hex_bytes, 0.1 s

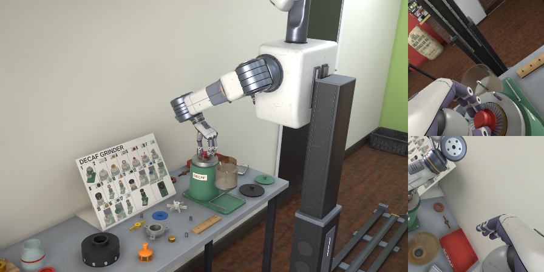R 201 566 1971, 0 100 0, -99 0 16, 96, tips 15 -12 123, 21 106 124, 4 106 125, -13 107 122, -28 104 102. L 30 746 1762, 2 100 0, -79 1 61, 23, tips 19 -29 124, 25 -66 126, 6 -67 126, -10 -42 57, -22 -41 51. Base. Camera 961, 1 36 93, 100 -3 0

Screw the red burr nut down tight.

800800800800800800000800800800800800800800800800800800800800800800800800800800800800BC97F885A8138037CB80C8067D380D80080781C80080C821800800800
